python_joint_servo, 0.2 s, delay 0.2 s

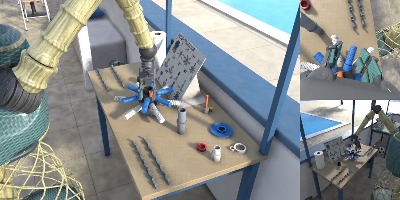R joints 139 6 12 112 -35 -50 -12, 633 -215 972, -23 -26 -94, -73 68 -1, 53. Torso joints 673. Base. Camera -61 -1192 1775, 48 67 -57, 80 -60 -2
arm.servo_j([2.420, 0.102, 0.213, 1.954, -0.604, -0.874, -0.212])
arm.gripper.move(0.053)
torso.move(0.673)
base.move(0.000, 0.000, 0.000)

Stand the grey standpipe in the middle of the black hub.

arm.servo_j([2.465, 0.283, 0.165, 1.943, -0.739, -0.796, -0.465])
torso.move(0.672)
